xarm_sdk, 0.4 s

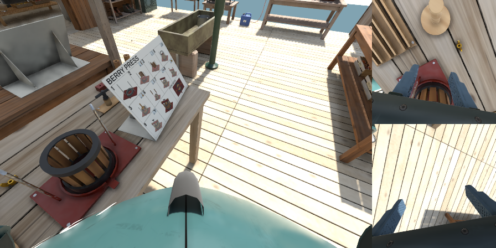R 337 -459 305, 35 1 -94, 93 7 35, 110. L 244 523 223, -6 8 -100, 94 35 -3, 56. Base. Head 0 49. Camera 108 0 539, 66 0 -75, 0 -100 0
right.set_servo_cartesian([337.2, -458.6, 304.8, 159.6, 0.9, 93.9])
right.set_gripper_position(850)
left.set_servo_cartesian([244.4, 523.4, 222.8, -178.3, -5.2, 110.3])
left.set_gripper_position(430)
base.move(0.0, 0.0, 0.0)
head.move(0.0, 48.6)

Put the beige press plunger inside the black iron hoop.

right.set_servo_cartesian([337.3, -458.8, 305.4, 159.6, 1.0, 93.9])
left.set_servo_cartesian([193.0, 607.3, 227.7, -179.5, -12.8, 118.9])
